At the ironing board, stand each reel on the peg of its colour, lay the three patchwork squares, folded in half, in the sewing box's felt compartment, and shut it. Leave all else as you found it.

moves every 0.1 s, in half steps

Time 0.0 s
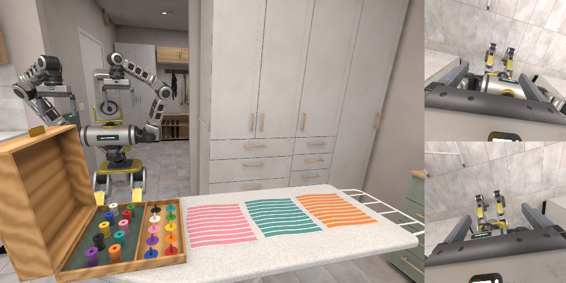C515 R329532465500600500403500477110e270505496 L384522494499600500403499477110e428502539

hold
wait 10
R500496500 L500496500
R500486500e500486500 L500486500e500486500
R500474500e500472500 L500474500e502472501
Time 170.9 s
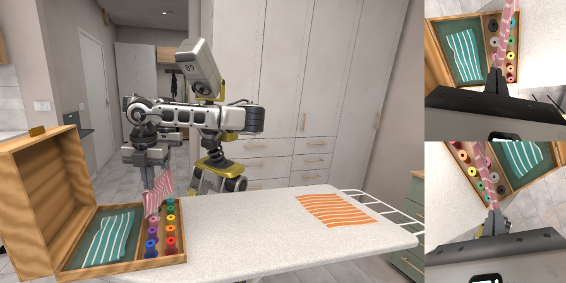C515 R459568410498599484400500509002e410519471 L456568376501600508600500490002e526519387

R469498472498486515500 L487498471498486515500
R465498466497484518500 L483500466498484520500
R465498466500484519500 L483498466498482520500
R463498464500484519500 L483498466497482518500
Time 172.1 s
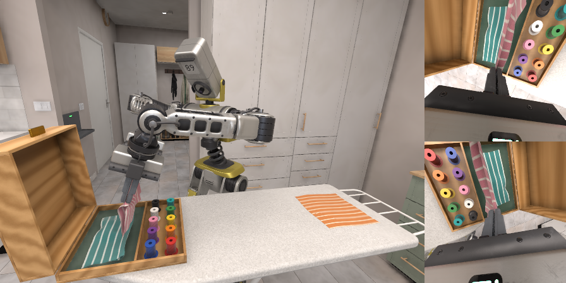C515 R440567391471593476408466479002e419517466 L448567357465594499591534522002e533524386

L499500498
hold
hold
hold
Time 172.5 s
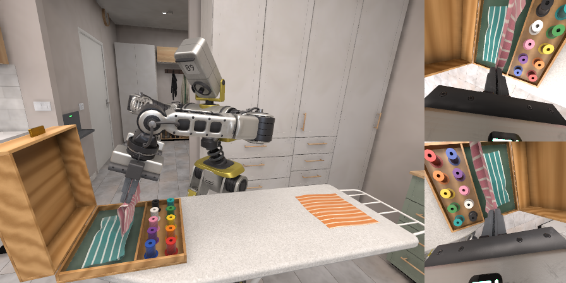C515 R440567391471592475409466479002e418517466 L448567357465594499591534521002e533524386

hold
hold
hold
hold
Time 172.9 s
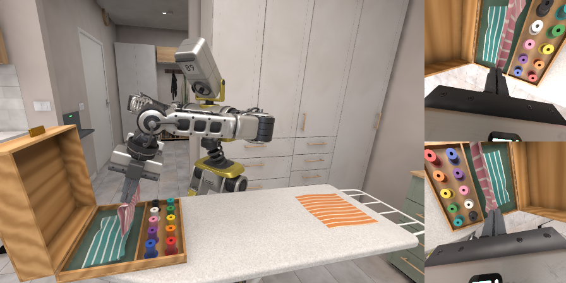C515 R440567391471592475409466479002e418517466 L448567357465594499592534521002e533524386

R485508498500500504500e498494501 L485508495499500506500e492498503
R468514494499500510500 L470514493497500511500
R463516493497500511500 L463518490497500511500
R463518493497500511500 L465518489497500511500
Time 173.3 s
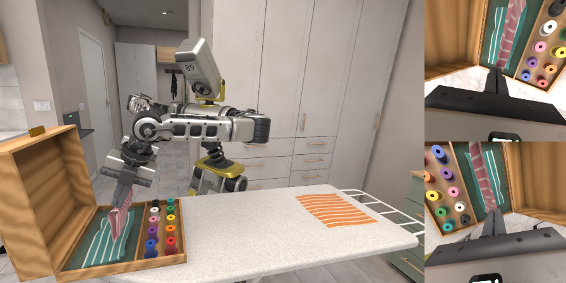C515 R434570389465590474411460479002e418517467 L441570355459591498589540521002e530525386

R464518494497500511500 L466518491497500511500
R465516493498500513500 L466516491496498512500
R465516493498500513500 L466516491496498512500
R468516494499500510500 L469514491497500511500
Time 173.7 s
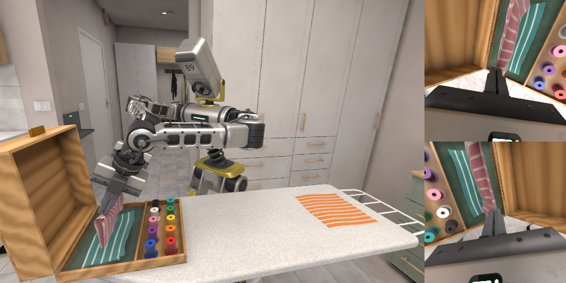C515 R426574388458586472415452480002e417519467 L434574354452587496585548520002e527528386

R471514495500500507500 L474514492498500508500
R476512496499500506500 L479514492
R479512497 L480512494498500504500
R480512498500502504500 L481510495498500504500
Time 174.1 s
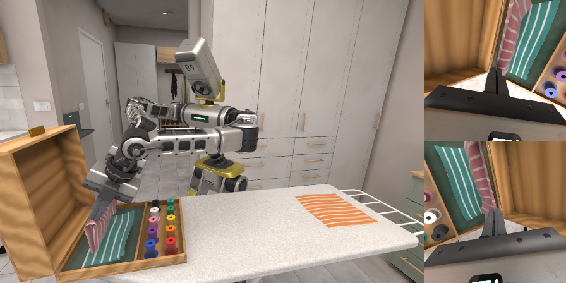C515 R421577386455585472416449480002e415521467 L429577353448585495583552519002e523531386

R480512498500502504500 L482510494498500504500
R482512497499500503500 L484512493
R482510497499500503500 L484512493499498503500
R485510498500500504500 L485510495500498504500
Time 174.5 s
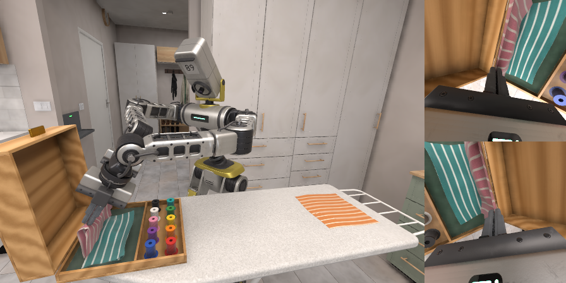C515 R417579386453583471418447480002e415522467 L425579352446584495582554519002e519533387

R490512499 L492510495
R498512501 L499510498498500501500
R502512503 L504512500
R507512503 L509512499
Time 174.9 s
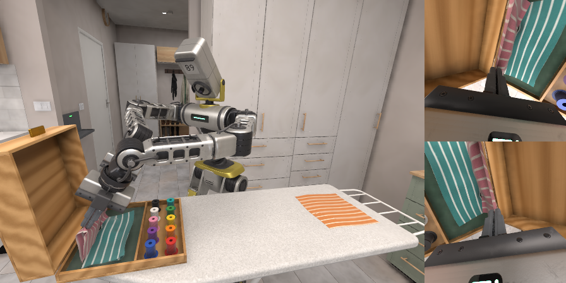C515 R417582386452583471418446480002e415524467 L425582352445584495582554519002e519535387

R509512504 L512512500
R511512503499502498500 L512512500
R512512504 L513512502501500497500
R514512503502500499500 L514512500
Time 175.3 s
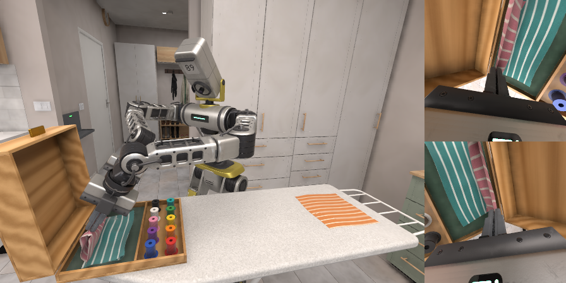C515 R419584386453583471418446481002e415525466 L427584352446584495582554519002e521536387

R515512505502500499500 L517512501
R515510505 L517510501e516494495
R515508505502500499500e505496497 L517510501499498498500e515494493
R518510506501500497500 L517508501501498497500
